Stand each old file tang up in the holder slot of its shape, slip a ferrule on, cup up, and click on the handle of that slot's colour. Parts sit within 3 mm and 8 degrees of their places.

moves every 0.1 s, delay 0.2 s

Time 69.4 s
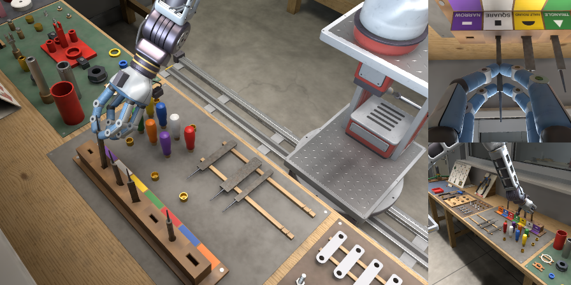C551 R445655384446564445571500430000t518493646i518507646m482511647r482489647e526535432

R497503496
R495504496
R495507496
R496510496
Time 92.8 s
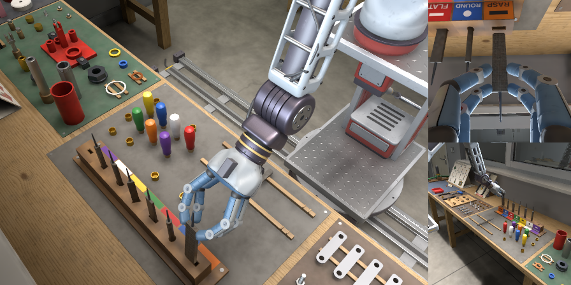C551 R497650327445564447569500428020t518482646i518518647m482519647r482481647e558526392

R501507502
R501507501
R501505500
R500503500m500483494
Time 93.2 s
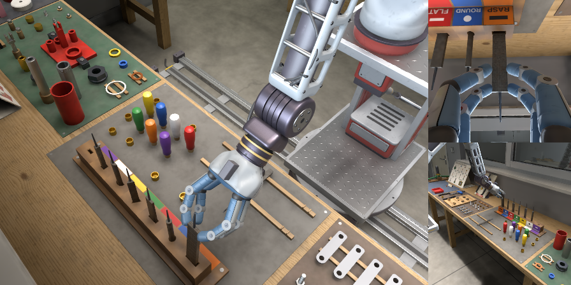C551 R498653327445564447569500428020t518482646i518518647m482519647r482481647e557528390

hold
hold
Rr500516494
hold
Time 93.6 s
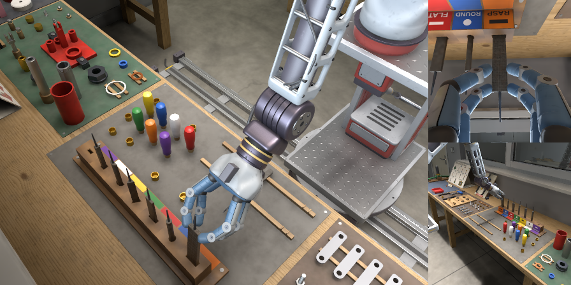C551 R498655327445564447569500428020t518482646i518518647m482519647r482481647e557529390

R499500499
R498502498
R497505496
R496509496r500517494
R496516497
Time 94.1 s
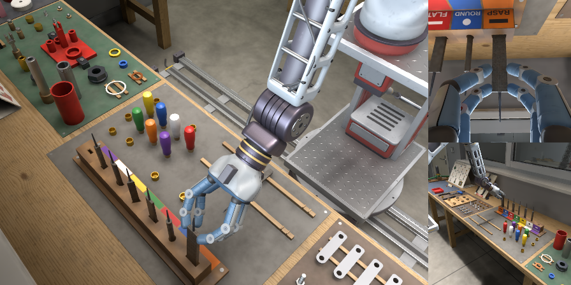C551 R498655327445564447569500428020t518482646i518518647m482519647r482481647e557530390

R498521498t500498500i500502500m500485495r500515494
R500519499t500494500i500506500m500489495r500511495
R500511500499500501500t500492500i500508500m500493496r500507495
R500504500m500494496r500506496
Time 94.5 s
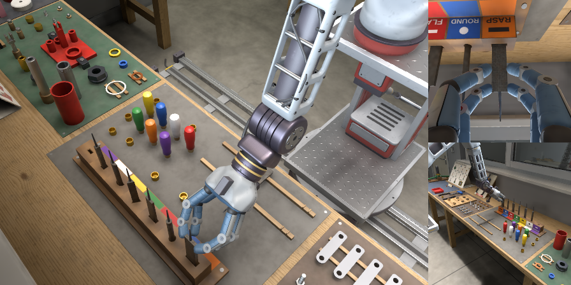C551 R496663325445564447569500428022t518481646i518519647m482519647r482481647e554535387

R500501500m500496497r500505497
Rm500497498r500503498
Rm500498498r500502498
Rm500499499r500501499
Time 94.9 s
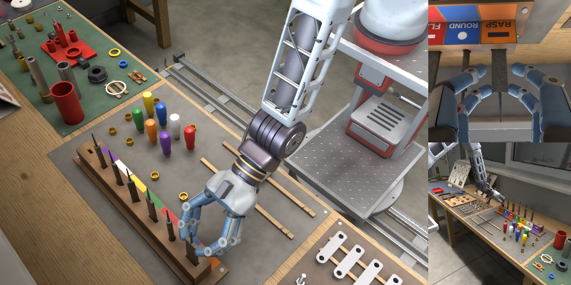C551 R496665325444563446569500428036t518473646i518526647m482520645r482480645e553538385

Rm500500499r500500499
Rm500501500r500499500
Rm500502501r500498501
Rm500503502r500497502
Rm500504502r500496502
Rr500496501
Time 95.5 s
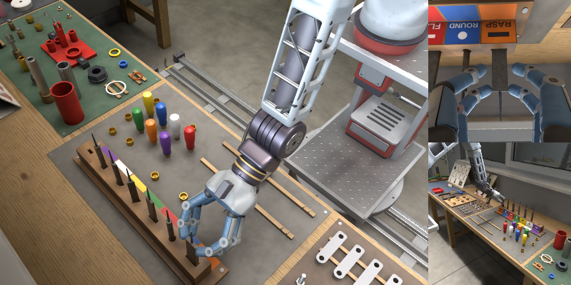C551 R496664325444563446569500428037t518473646i518526647m482522645r482479644e553538385

Rm500503501r500497501
hold
Rm500501500
hold
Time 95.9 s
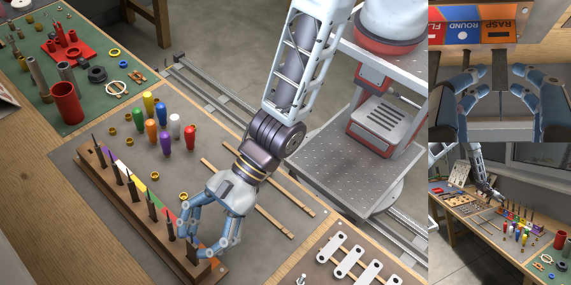C551 R496664325444563446569500428037t518473646i518526647m482526647r482474646e553538385

hold
R504497504501500499500
R508492509502500497500t500501500i500498500m500498500r500502500
R515487518506500492500t500504500i500494500m500495500r500505500
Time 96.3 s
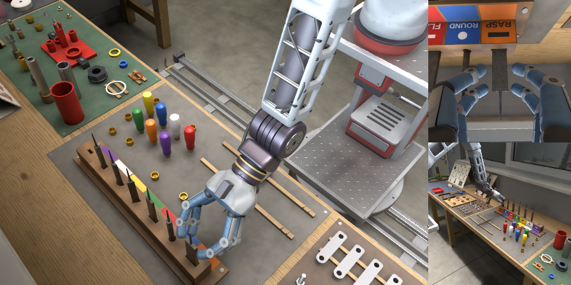C551 R496664325444563446569500428037t518473646i518526647m482526647r482474647e553538385

R520487527511500486500
R522491532517499480500t500504500i500494500m500495500r500505500
R521499533521499476500t500504500m500496500r500504500
R518504532523500474500t500501500i500497499m500498499r500502499
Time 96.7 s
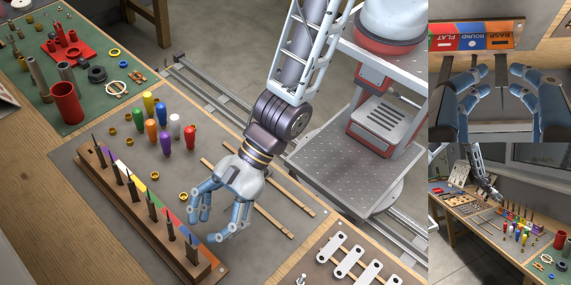C551 R502660333452574452569498428029t518477646i518522647m482523647r482477647e556528391

R515507530524500473500t500505498i500491497m500491497r500509497
R513510526525499472500t500502500i500499500m500499500r500501500
R511512525526499473500t500503499i500495499m500496499r500504499
R509516523527499473500t500498501i500504501m500503501r500497501
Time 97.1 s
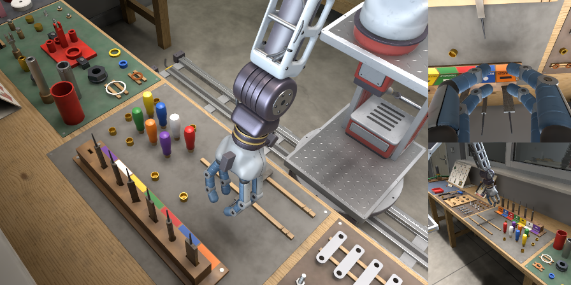C551 R511662348484597480569497428020t518480646i518517646m482518645r482482645e556523397

R509520522528499472500t500499501r500498501
R507526520527499474500m500503501
R506529517524499477500
R504525511517500484500
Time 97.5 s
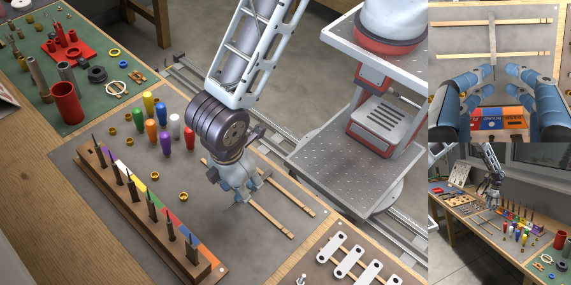C551 R517669359524595519569498427019t518481646i518517646m482517646r482483646e546539391

R502518506510500490500
R501508502
R500504500502500499500
hold
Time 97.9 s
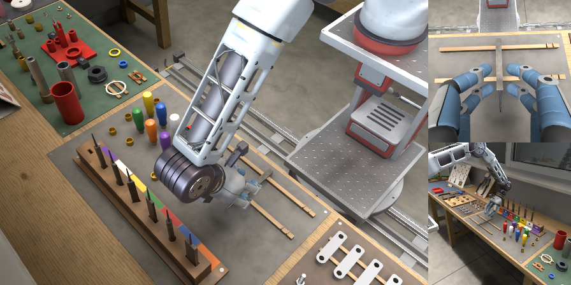C551 R519678365545578543569500427021t518481647i518518646m482518646r482482646e538563384

hold
R500504500
R500510500499499500500
R500516500
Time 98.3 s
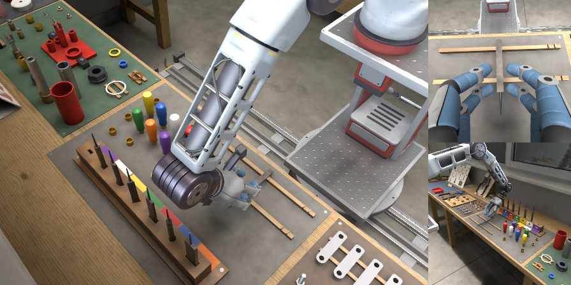C551 R519679365546577544569500427021t518481647i518518646m482518646r482482646e537565384

R501519500t500502500i500499500m500499500r500501500
R501516500t500505500i500496500m500496500r500504500
R500509500t500505500
Rt500505500i500496500m500496500r500504500
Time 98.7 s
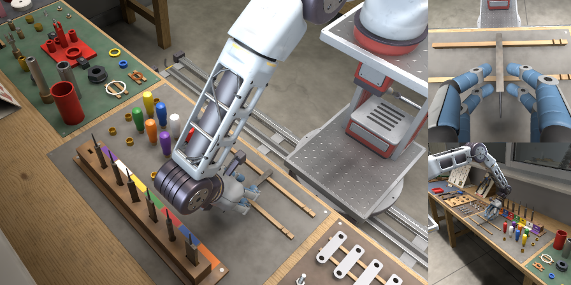C551 R519686365546577544569500428019t518482647i518518646m482518646r482482646e537570382

R500501500t500505500i500496500m500496500r500504500
Rt500505500i500496500m500496500r500505500
Rt500505500i500496500m500501500r500499500
Rt500505500i500496500m500501500r500499500
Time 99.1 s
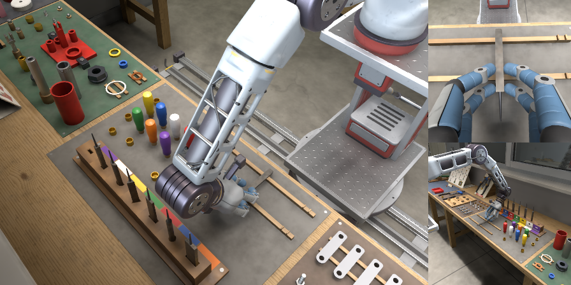C551 R519687365546577544569500428009t518488647i518513646m482514646r482486647e536571382

Rt500505500i500496501
Rt500503500i500496500
Ri500495500
Rt500504498i500494497m500493498r500507498
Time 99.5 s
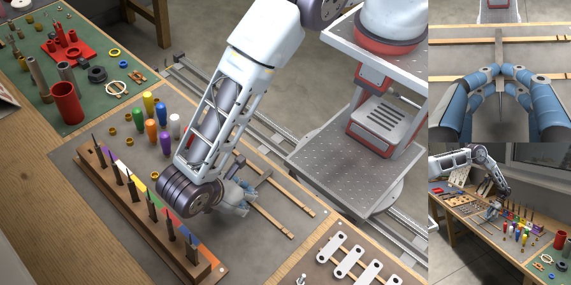C551 R519687365546577544569500428000t518494647i518509647m482515647r482486647e536571382

hold
Rt500505498i500495497
Rr500506498
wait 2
R500499500t500503498
R500496501498499502500i500495498
R502490502495499505500
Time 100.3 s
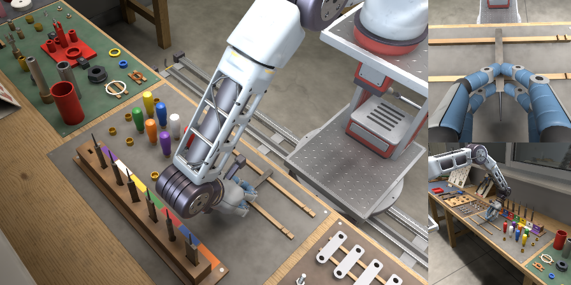C551 R519687365546577544569500428000t518496647i518508647m482514646r482487647e536571382

R504484504492500509500
R506480506488501513500
R508477508485500515500t500503499
R511476510485500516500
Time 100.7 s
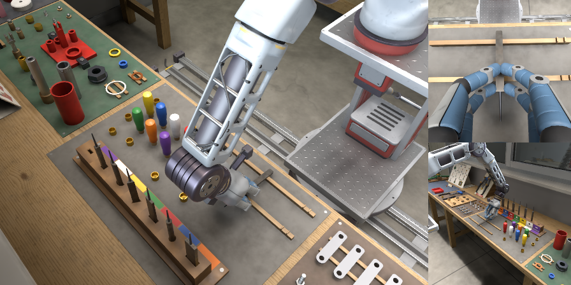C551 R520683366537585537570500428000t518496646i518508647m482514647r482487647e539561384

R512478512485500516500
R514480514485500515500i500496498
R515482515486500514500t500503498
R517483516487500514500
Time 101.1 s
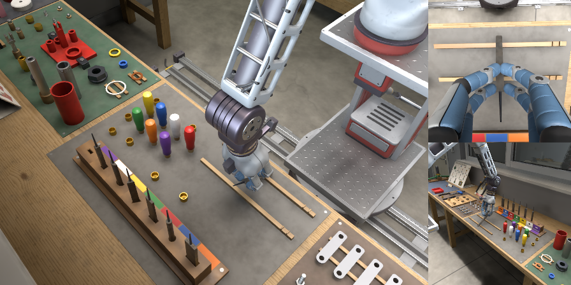C551 R524674370516598515570500428000t518495647i518508647m482514647r482487647e548535393

R518486517487500514500
R519489517486500514500t500502499
R518491518487500514500
R515492517488500512500
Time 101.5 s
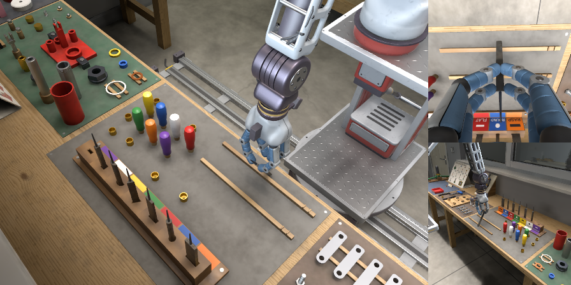C551 R531667377495600495570500428000t518495646i518508646m482514647r482487647e557519402

R511492513490500510500
R502492506493500507500
R491491501495500505500
R478489496496500504500
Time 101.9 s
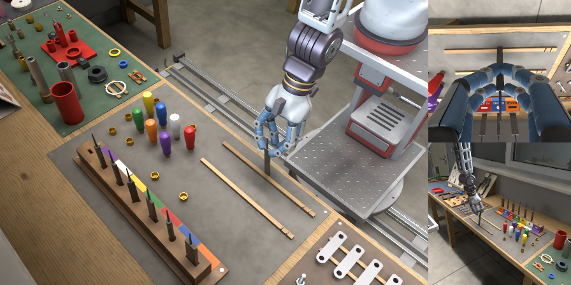C551 R537664383478595479570500428000t518495646i518508646m482514647r482487647e562512408

R469487494497500504500
R459486493496500504500
R452486494495500505500
R447487496495500506500
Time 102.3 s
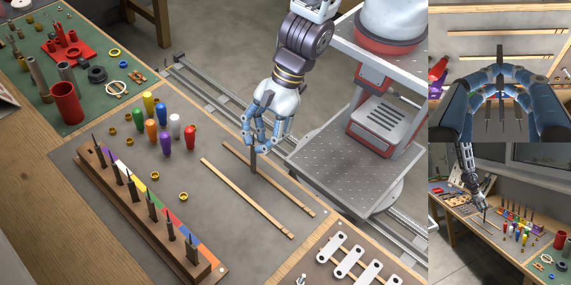C551 R526659381472592473570500428000t518495646i518508646m482514647r482487647e561510412

R445489498494500506500
R443492502493501507500
R442493504493501507500
R442494507493500508500
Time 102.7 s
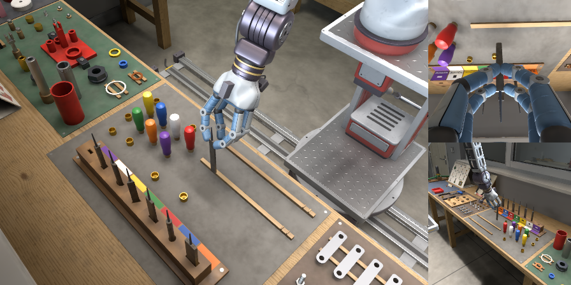C551 R499653379464586464570500428000t518495646i518508646m482514647r482487647e552512420

R443495511493500508500
R443496513493500508500i500497498
R443496515493500507500
R444497517494500507500
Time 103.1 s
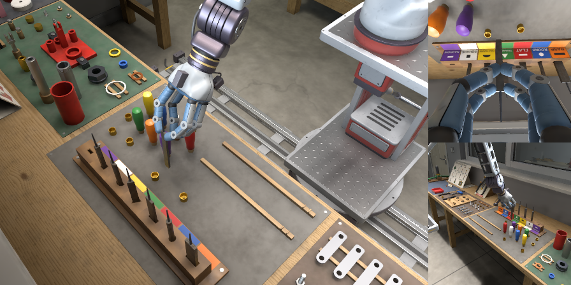C551 R477651382456579457570500428000t518495646i518508646m482514647r482487647e544517425

R446498518494501507500
R448500517494501506500
R452500516495500505500
R460500513497500504500
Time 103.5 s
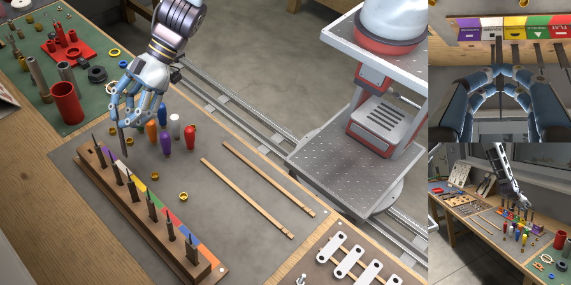C551 R453649389448570450569500428000t518495646i518508646m482514647r482487647e534525433

R468501509498500503500
R477501506498501503500
R486501503i500496499
R493500501499500501500
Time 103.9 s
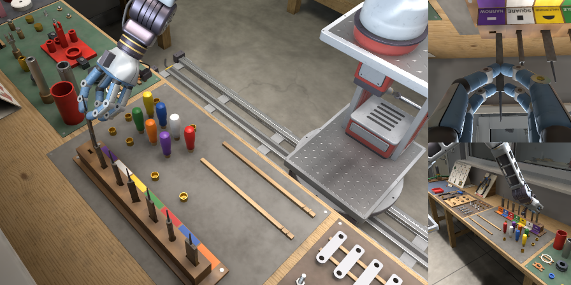C551 R436650394445565447570500428000t518495646i518508646m482514647r482487647e526533438

R497500501
R499500501
hold
hold
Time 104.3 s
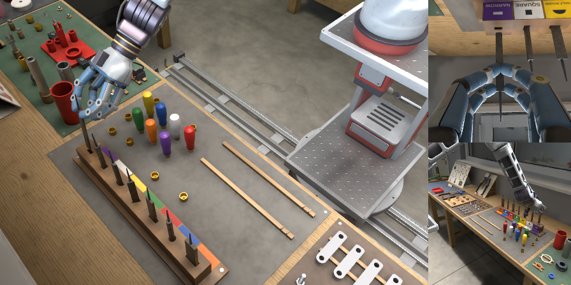C551 R433650395444563446570500428000t518495646i518508646m482514647r482487647e524536439

hold
hold
R500501500
R500502500
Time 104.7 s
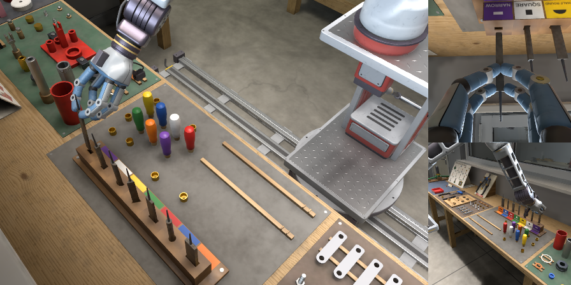C551 R433650395444563446569500428000t518495646i518508646m482514647r482487647e524536439

R500503500
R500504500
R500506500
R500507500
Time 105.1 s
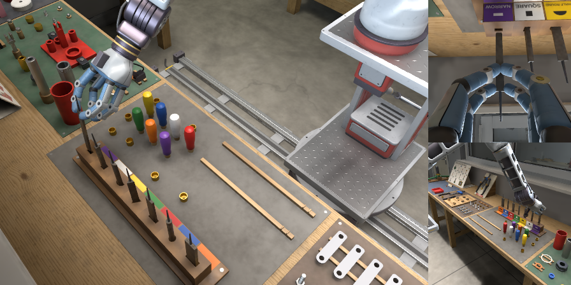C551 R433651395444563446569500428000t518495646i518508646m482514647r482487647e524536439

R500507500
R500506500
hold
hold
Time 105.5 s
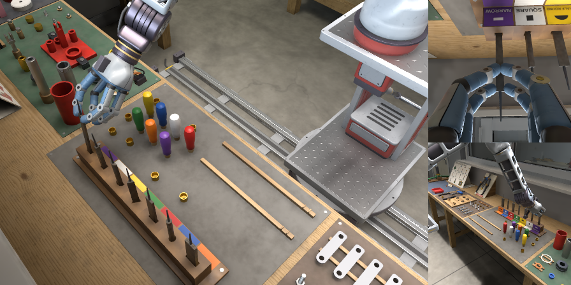C551 R433654395444563446569500428000t518495646i518508646m482514647r482487647e522538439

hold
R499501499
R498503498
R497506496
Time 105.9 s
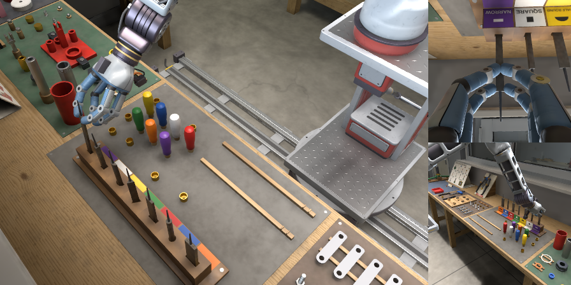C551 R433654395444563446569500428000t518495646i518508646m482514647r482487647e522539438

R496509495
R496516497
R498521499t500502499i500497499
R499518499t500497500i500501500m500497499r500503499
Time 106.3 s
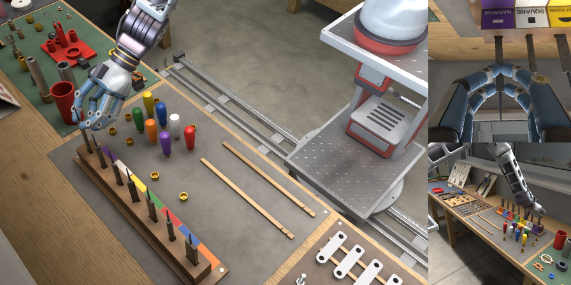C551 R432659393444564446570500428000t518495646i518508646m482514647r482487647e520543437

R500511499t500489500i500508500m500503499r500497499
R500505500t500484501i500513501m500506500r500493500
Rt500487500m500506500r500493500
Rt500494500
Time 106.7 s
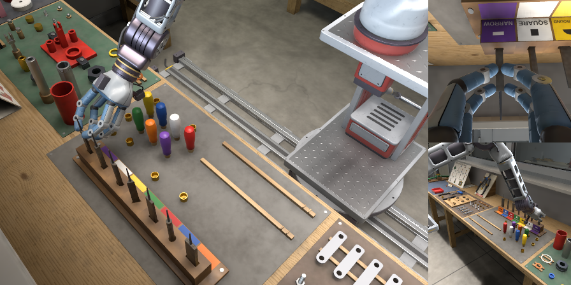C551 R431664393444563446569500428008t518488646i518512646m482515646r482486646e518547437

Ri500502500r500498500
hold
hold
Rt500501500
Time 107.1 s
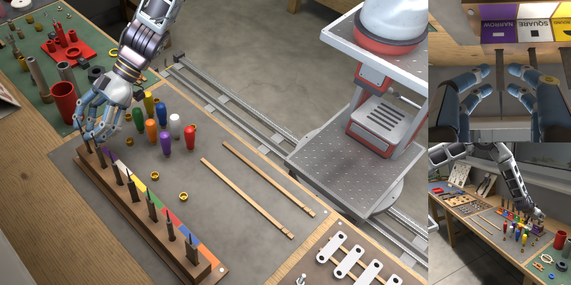C551 R431664393444563446569500428026t518479646i518521647m482520647r482480647e518547437

Ri500499500
R501499501
R505495503500501499500
R512492504500502497500t500499500i500501500m500501500r500499500
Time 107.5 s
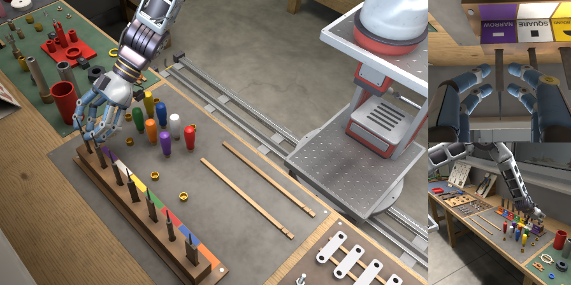C551 R432664393444563446569500428024t518480646i518520647m482520647r482480647e518547437

R525489501501504493500
R537490494502506489500r500499500
R544496482504509485500
R547506472505511482500
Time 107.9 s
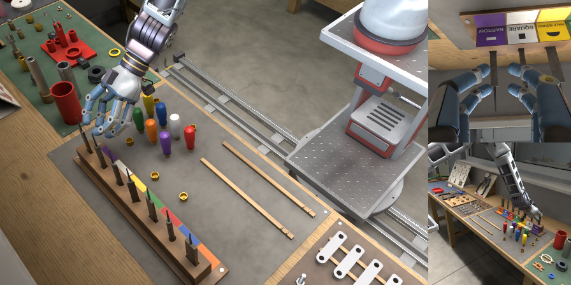C551 R440661394447568449566496425025t518479646i518521647m482521647r482479647e521541437

R547512466506513481500
R545516466508515483500
R542519465509514487500
R540522467509513490500
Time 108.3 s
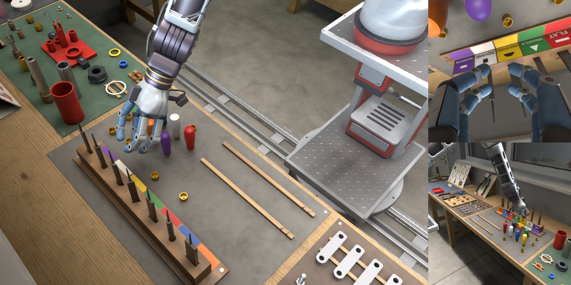C551 R460664382458583464549487414026t518479646i518521647m482521647r482479647e530532425

R534524472508511493500
R527524477508509496500
R522522481507507498500
R517520486505505499500
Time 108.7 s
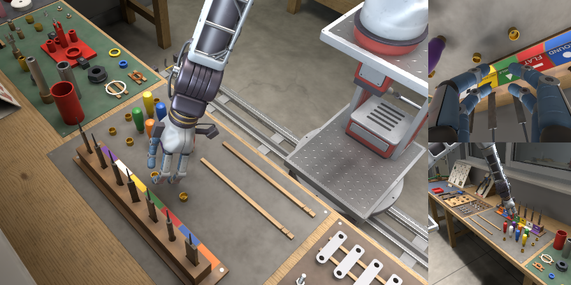C551 R475674369465592482531493405026t518479646i518521647m482521647r482479647e536535408

R510516491503504499500
R505509496
hold
hold
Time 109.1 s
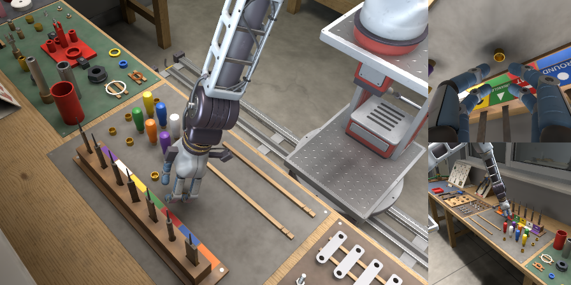C551 R482682364466594491524499403026t518479646i518521647m482521647r482479647e538541398

hold
R500505500501500500500
R500509500
R500514500
R500516501t500501500i500497499m500498500r500502500
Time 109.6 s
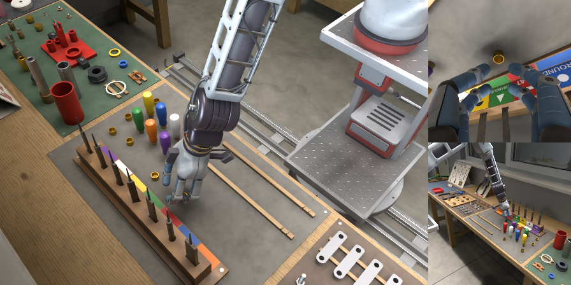C551 R482682364466594491524500403026t518479646i518521647m482521647r482479647e538542397

R500514500t500505500i500494500m500495500r500505500
R500508500
Rt500505500i500495500m500495500r500505500
Rt500505500i500494500m500495500r500505500
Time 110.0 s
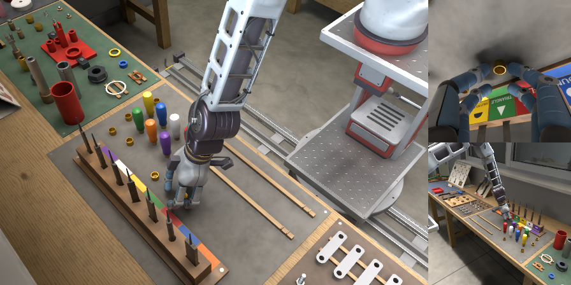C551 R482688364466594492524500403022t518480646i518519647m482519647r482481647e536546396

Rt500499500i500499500m500495500r500505500
Rt500499500m500495500r500505500
Rm500495500r500505500
Rm500495500r500505500
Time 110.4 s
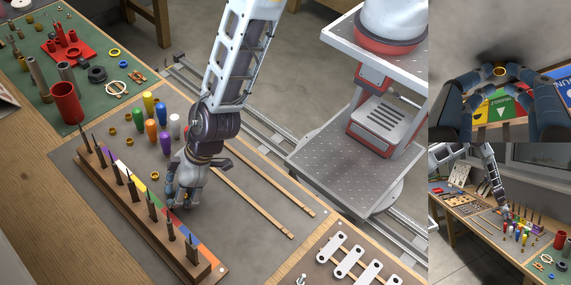C551 R482689364466594491524500403016t518484647i518516647m482513647r482487647e536547396

Rm500495500r500505500
Rt500501500m500497500
Rt500506498i500491497m500493497r500507497
Rt500511495i500483493m500487492r500513492
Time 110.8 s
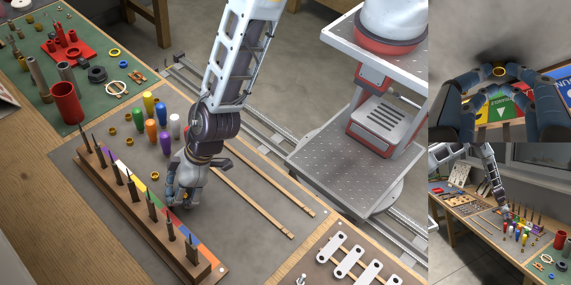C551 R482689364466594491524500403017t518483647i518516647m482508647r482492647e536547396

Rt500514494i500479491m500482490r500518490
Rt500509496i500486494m500489494r500511494
Rt500505498i500491497m500494497r500506497
hold
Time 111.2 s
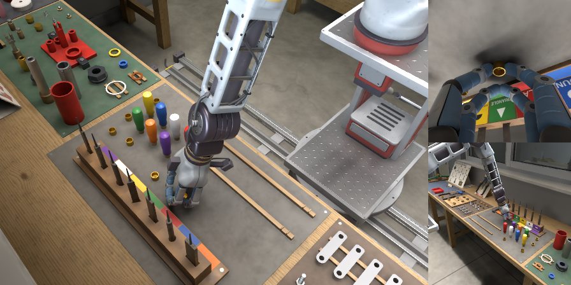C551 R482689364466594492524500403013t518485646i518514646m482506645r482494645e536547396

hold
R500495499501499500500
R500488497501498501500
R503474491501496502500
R506461484502494503500
R509453475504490503500
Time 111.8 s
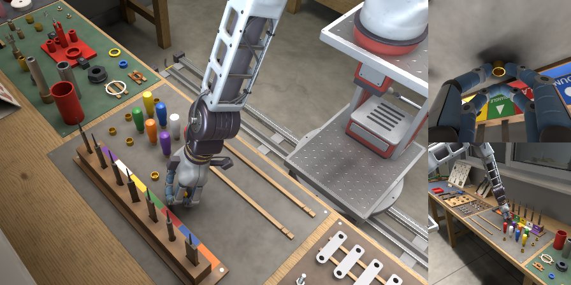C551 R482686364465593492526501403014t518484646i518514646m482506645r482494645e539543396

R511452468505488502500
R512453462504486500500
R512456460503485499500
R510458458501484498500
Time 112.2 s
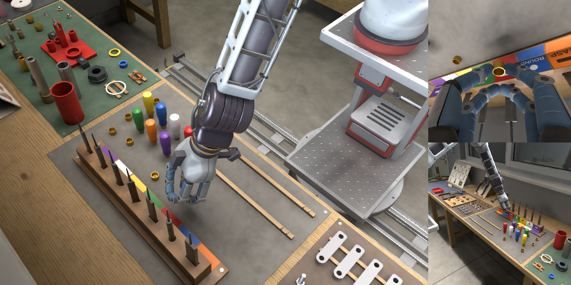C551 R486668354463592492538507408014t518484646i518514646m482506645r482494645e547533395

R509460456499484496500
R504467455497486496500
R500475456495487497500
R497486466496490498500
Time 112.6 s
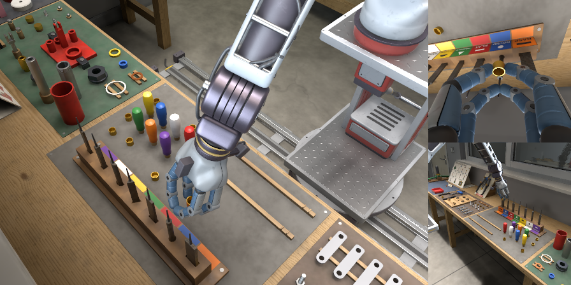C551 R491649336468594486558507419014t518484646i518514646m482506645r482494645e556526394

R496493478497494499500t500507498i500490496m500493497r500507497
R497499490t500506498i500491497r500506497
hold
R499500500
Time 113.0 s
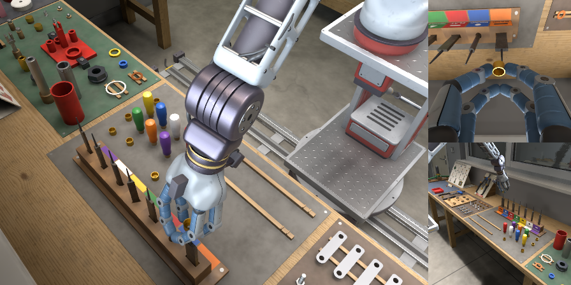C551 R490642321474594477569501428014t518484646i518514646m482506645r482494645e556528392

hold
hold
R501502500
R502504500
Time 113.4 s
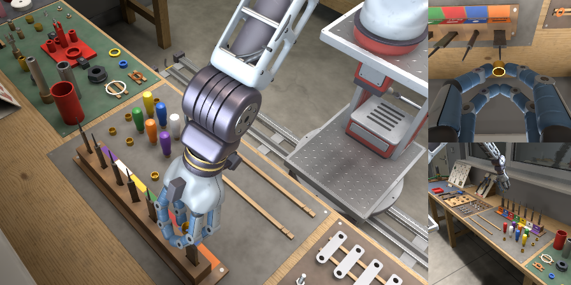C551 R490642320474594476569500428014t518484646i518514646m482506645r482494645e556528392

R502506500
R502507501
R501507500
R500506500
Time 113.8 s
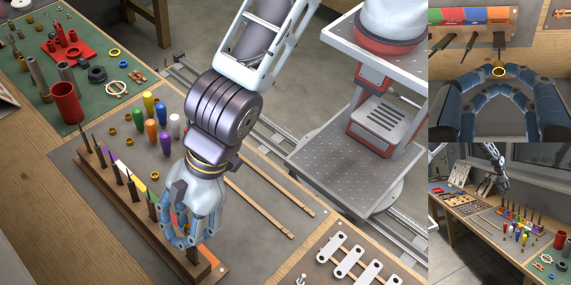C551 R491644320474594476569500428014t518484646i518514646m482506645r482494645e556529391

hold
hold
hold
R501505500
